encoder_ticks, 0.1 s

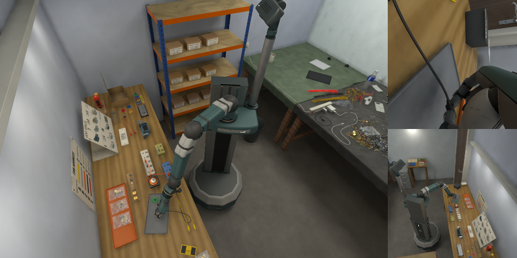R joints 36 77 80 -28 -52, 597 -406 33, 4 -61 -79, 100 6 0, 2, tips 18 34 106, 19 57 108, 6 44 66. Torso joints 794. Base. Camera 1029 -130 1311, -66 -6 -75, -9 100 0
2453,2921,2959,1734,1452,2,18,34,106,19,57,108,6,44,66,794,0,0,2048

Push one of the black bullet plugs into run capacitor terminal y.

2453,2915,2969,1726,1458,0,18,36,105,19,54,107,6,44,66,794,0,0,2048
